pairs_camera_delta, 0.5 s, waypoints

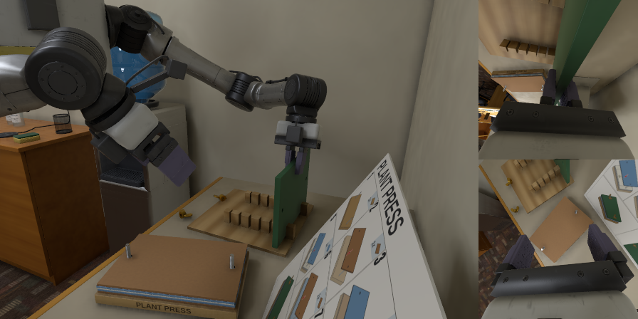R -114 3 453, 44 61 66, 67 26 -70, 94. L 126 20 688, -12 99 7, 90 14 -42, 12. Base. Camera 392, 0 -95 -32

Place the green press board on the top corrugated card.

R: position x=+0 y=+0 z=+0 | L: position x=-14 y=-79 z=-16 rotation rx=-4.9 ry=-2.2 rz=+8.5 grip=-12
